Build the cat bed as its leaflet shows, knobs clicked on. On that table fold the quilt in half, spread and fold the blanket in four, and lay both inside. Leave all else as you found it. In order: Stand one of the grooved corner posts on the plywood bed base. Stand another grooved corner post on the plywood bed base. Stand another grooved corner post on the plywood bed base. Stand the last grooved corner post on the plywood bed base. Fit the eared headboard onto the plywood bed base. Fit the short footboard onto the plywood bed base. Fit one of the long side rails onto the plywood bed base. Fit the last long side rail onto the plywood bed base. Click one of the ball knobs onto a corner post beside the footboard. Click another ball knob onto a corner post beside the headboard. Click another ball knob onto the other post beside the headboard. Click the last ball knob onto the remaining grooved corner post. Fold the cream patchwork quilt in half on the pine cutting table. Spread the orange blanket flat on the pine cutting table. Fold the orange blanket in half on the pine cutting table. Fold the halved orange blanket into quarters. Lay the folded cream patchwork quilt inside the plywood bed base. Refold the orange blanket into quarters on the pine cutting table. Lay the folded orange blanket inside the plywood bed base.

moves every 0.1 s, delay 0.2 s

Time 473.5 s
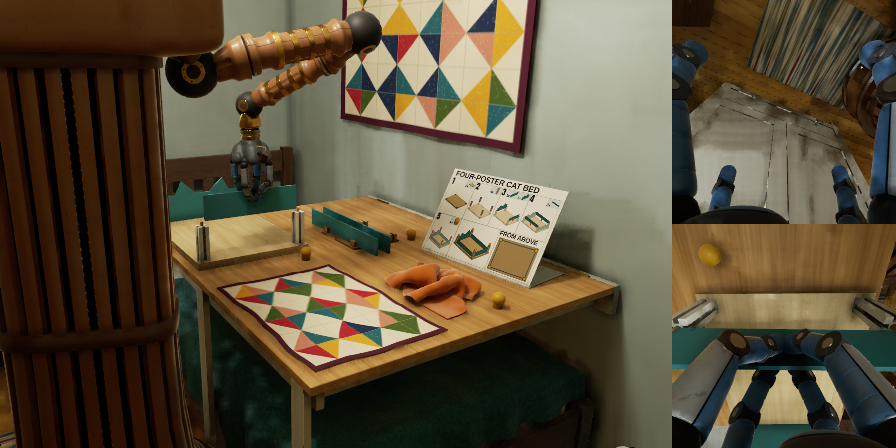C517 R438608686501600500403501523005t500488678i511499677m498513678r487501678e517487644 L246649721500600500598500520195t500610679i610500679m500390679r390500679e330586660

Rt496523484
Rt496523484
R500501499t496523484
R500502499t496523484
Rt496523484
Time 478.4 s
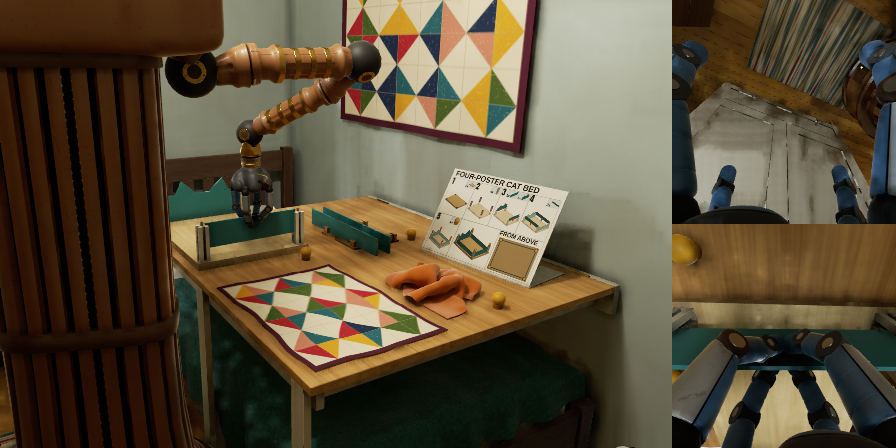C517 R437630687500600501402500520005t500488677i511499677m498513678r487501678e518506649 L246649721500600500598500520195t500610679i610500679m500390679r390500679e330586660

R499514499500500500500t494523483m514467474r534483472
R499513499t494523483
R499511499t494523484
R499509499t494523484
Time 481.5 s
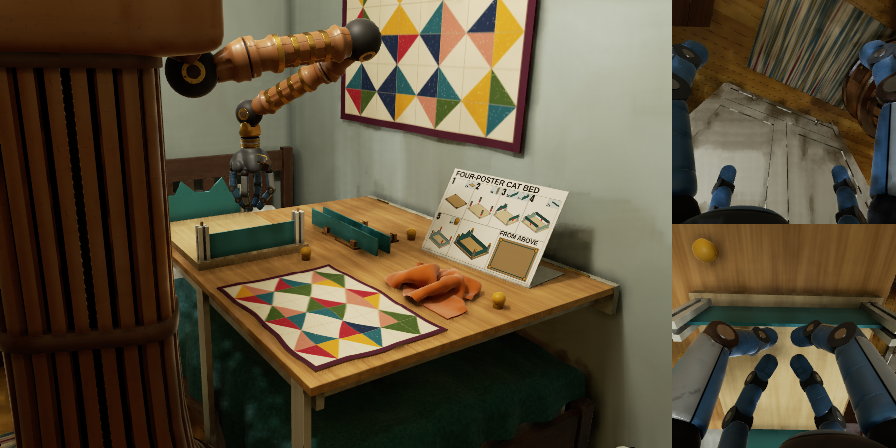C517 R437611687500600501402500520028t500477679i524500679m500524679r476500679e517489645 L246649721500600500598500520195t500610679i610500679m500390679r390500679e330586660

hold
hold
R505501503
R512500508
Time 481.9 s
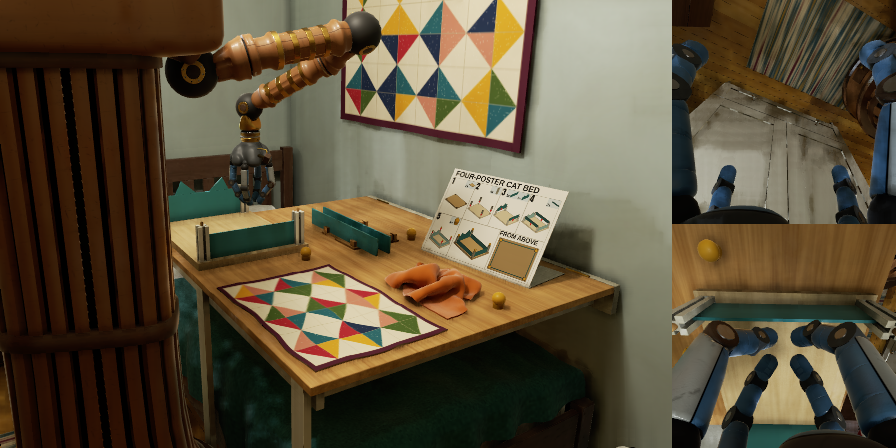C517 R437609687500600501402500520028t500477679i524500679m500524679r476500679e517487644 L246649721500600500598500520195t500610679i610500679m500390679r390500679e330586660

R520500513500501500500
R527501517
R534501522e502491487
R538500526e501491489
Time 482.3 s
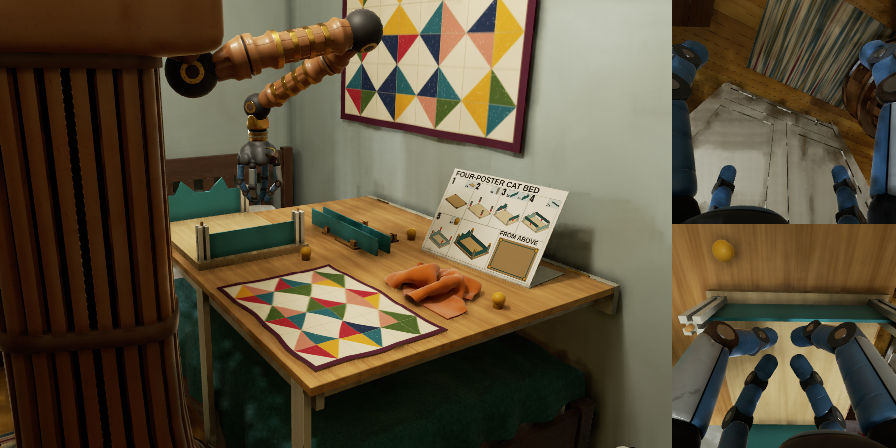C517 R446609692500600500402500521028t500477679i524500679m500524679r476500679e518485640 L246649721500600500598500520195t500610679i610500679m500390679r390500679e330586660

R539500527500501500500e502495491
R539500527e502499493
R539500526e501500496
R539500526501501499500
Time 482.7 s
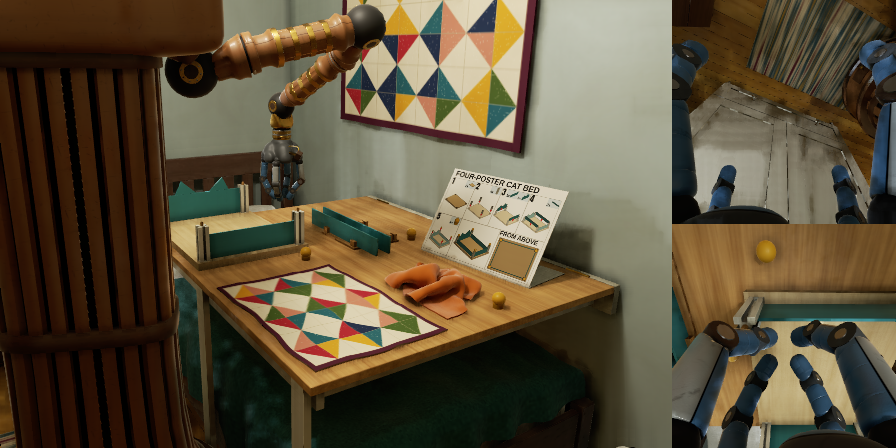C517 R464609704499600500402499521028t500477679i524500679m500524679r476500679e519484635 L246649721500600500598500520195t500610679i610500679m500390679r390500679e330586660

R539500526
R539501526
R540501526500501499500e500507506
R540500526e499506508
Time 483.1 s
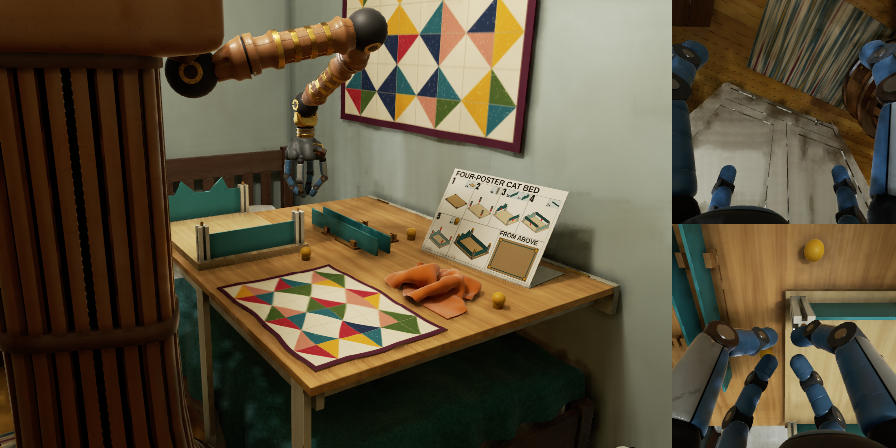C517 R482609716499600500402499522028t500477679i524500679m500524679r476500679e520487634 L246649721500600500598500520195t500610679i610500679m500390679r390500679e330586660

R539500526e499508509
R538501526e499512511
R538506525501501499500e499516513
R536513524e498520516
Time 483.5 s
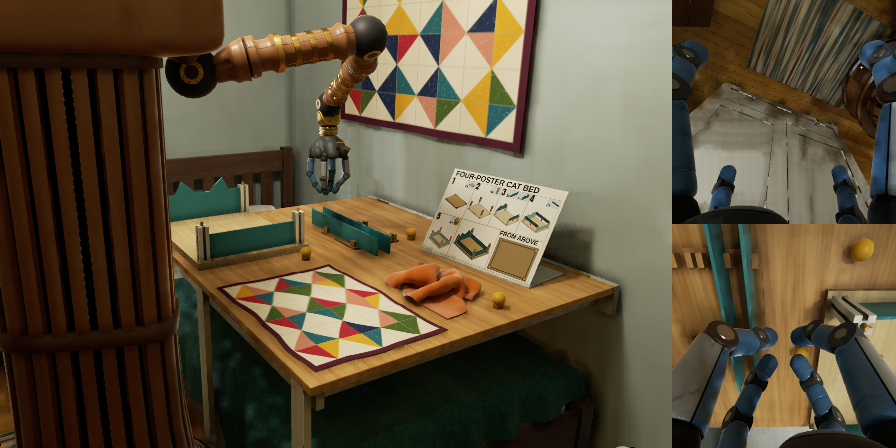C517 R501610728499600499403500523028t500477679i524500679m500524679r476500679e520491637 L246649721500600500598500520195t500610679i610500679m500390679r390500679e329586660

R531524521e497524518
R524533517e496528520
R518536512
R512533508
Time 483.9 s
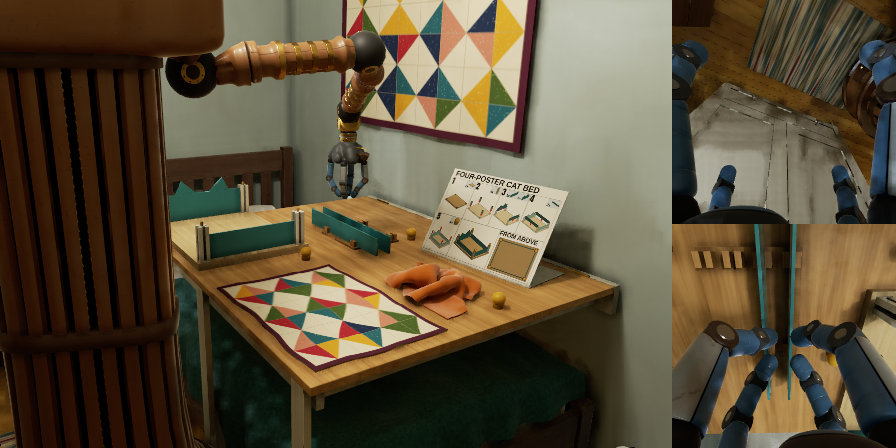C517 R515620738499600499403499524028t500477679i524500679m500524679r476500679e519502644 L246649721500600500598500520195t500610679i610500679m500390679r390500679e330586660

R508526505
R504518503
R501509501
hold
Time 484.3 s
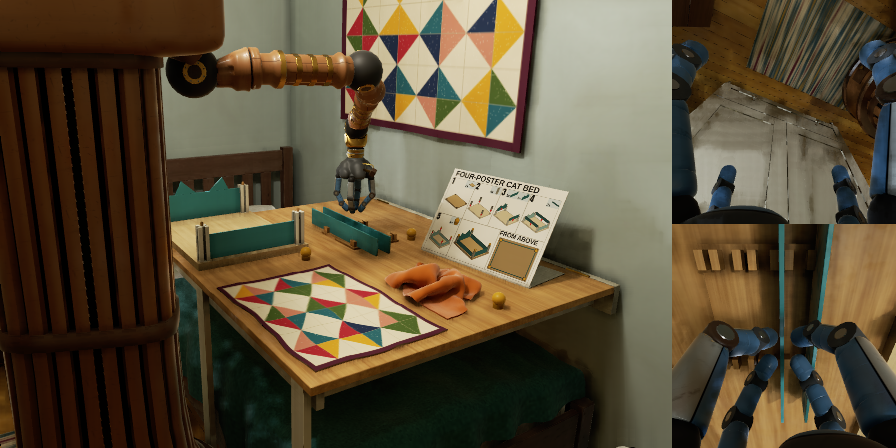C517 R520631741500600500403500524028t500477679i524500679m500524679r476500679e518513648 L246649721500600500598500520195t500610679i610500679m500390679r390500679e329586660

hold
hold
hold
hold
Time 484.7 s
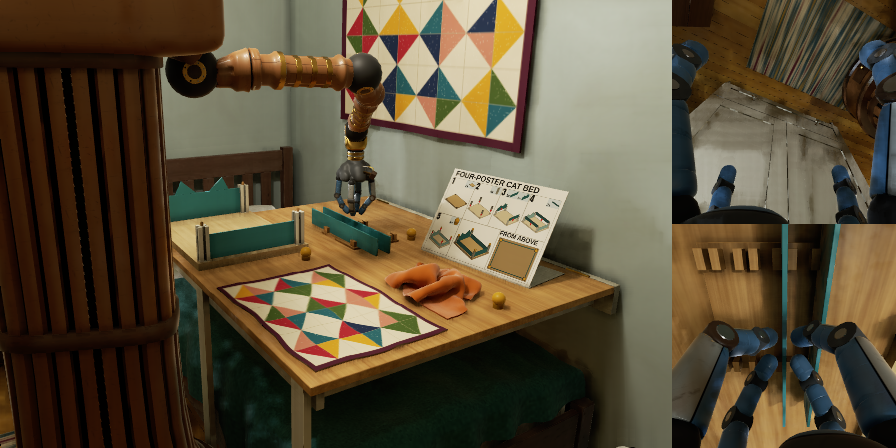C517 R520632741500600500403500524028t500477679i524500679m500524679r476500679e518513648 L246649721500600500598500520195t500610679i610500679m500390679r390500679e329586660

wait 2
R499503498
R499509498e497503507
R499515499 Le499499501
R499518500500501500500
R499521499
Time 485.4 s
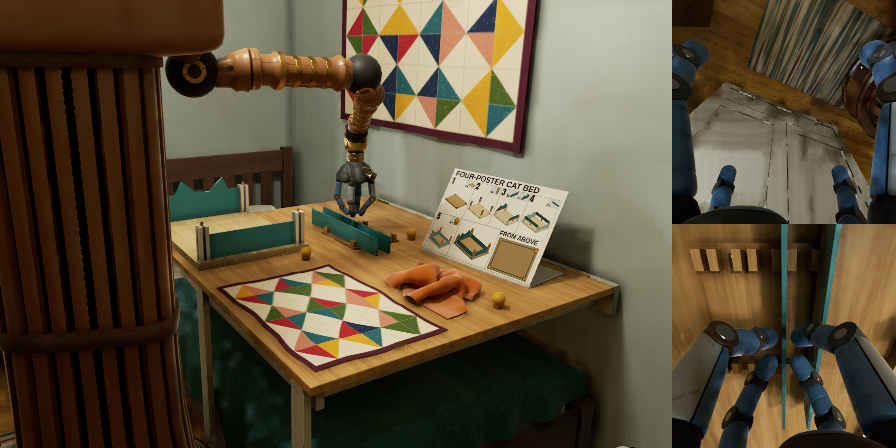C517 R520634741500600500403500524028t500477679i524500679m500524679r476500679e518515649 L246649721500600500598500520195t500610679i610500679m500390679r390500679e329585659

R500518499500500500500
R499516498e496508507
R498510498
R499504499
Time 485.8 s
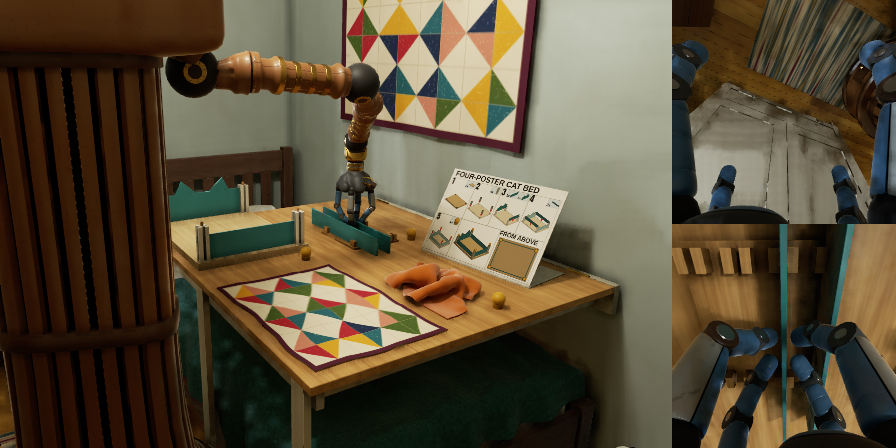C517 R520643741500600499403500524028t500477679i524500679m500524679r476500679e517521651 L246649721500600500598500520195t500610679i610500679m500390679r390500679e329586659

hold
hold
hold
R500500498504500502500
R501500498507500504500
